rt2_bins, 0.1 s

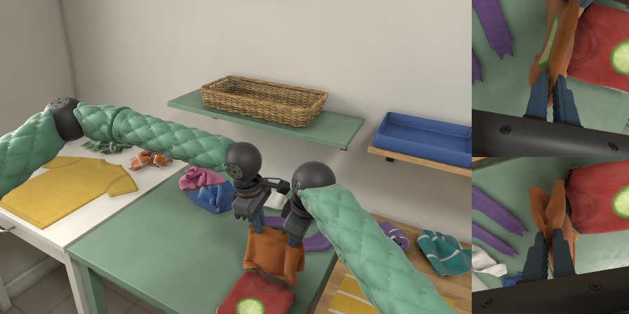R 716 -351 984, 20 17 -96, -98 3 -20, 8. L 718 -256 983, 20 -17 -96, -98 -2 -20, 8. Base. Camera 61 -545 1558, 77 43 -46, 50 -87 3

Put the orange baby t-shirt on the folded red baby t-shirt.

0 124 128 126 128 125 127 240 124 128 125 128 125 128 239 128 128 128
